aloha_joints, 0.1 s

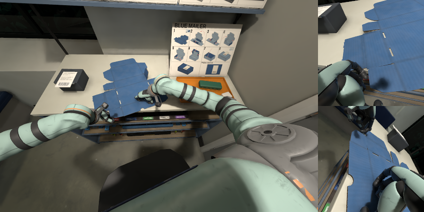R joints 39 42 -41 109 71 -74 23, 468 -99 1, 0 0 -100, 60 80 0, 29, tips 11 10 90, 13 67 91, 5 37 63. L joints 58 53 -69 121 65 -82 139, 430 87 14, -16 -50 -85, -88 -33 35, 31, tips 13 -10 91, 13 -71 91, 5 -37 62. Torso joints 223. Base. Camera 136 -26 531, 46 -23 -86, -37 -93 6
[1.015, 0.929, -1.205, 2.110, 1.134, -1.433, 2.434, 0.38, 0.013, -0.010, 0.091, 0.013, -0.071, 0.091, 0.005, -0.037, 0.062, 0.682, 0.734, -0.714, 1.896, 1.239, -1.285, 0.396, 0.36, 0.011, 0.010, 0.090, 0.013, 0.067, 0.091, 0.005, 0.037, 0.063, 0.223, 0.000, 0.000, 0.000]

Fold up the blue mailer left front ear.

[1.008, 0.945, -1.179, 2.125, 1.134, -1.382, 2.409, 0.35, 0.014, -0.011, 0.091, 0.014, -0.065, 0.091, 0.005, -0.037, 0.062, 0.673, 0.727, -0.715, 1.885, 1.228, -1.268, 0.382, 0.36, 0.014, 0.010, 0.091, 0.012, 0.068, 0.092, 0.005, 0.037, 0.062, 0.222, 0.000, 0.000, 0.000]
